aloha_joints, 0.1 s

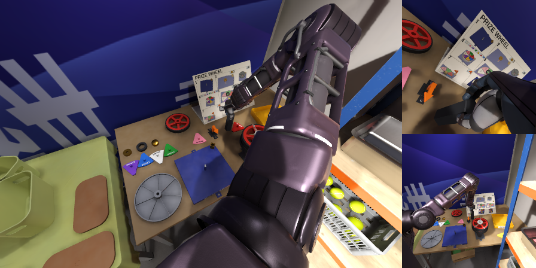R joints -25 117 -33 101 35 -21 106, 357 -552 201, -9 -6 -99, 79 -61 -3, 24, tips 12 22 104, 19 55 104, 5 60 105, -9 36 47, -18 35 42. Torso joints 763. Base. Head -48 50. Camera 102 -61 700, 43 -48 -77, -74 -67 0
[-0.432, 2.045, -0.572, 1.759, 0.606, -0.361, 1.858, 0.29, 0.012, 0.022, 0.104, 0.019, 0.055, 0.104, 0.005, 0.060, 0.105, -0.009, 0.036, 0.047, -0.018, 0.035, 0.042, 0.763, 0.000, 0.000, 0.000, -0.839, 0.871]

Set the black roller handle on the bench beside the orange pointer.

[-0.427, 2.052, -0.578, 1.765, 0.605, -0.360, 1.864, 0.11, 0.012, 0.038, 0.099, 0.019, 0.053, 0.104, 0.005, 0.047, 0.101, -0.009, 0.036, 0.047, -0.018, 0.035, 0.042, 0.751, 0.000, 0.000, 0.000, -0.838, 0.871]
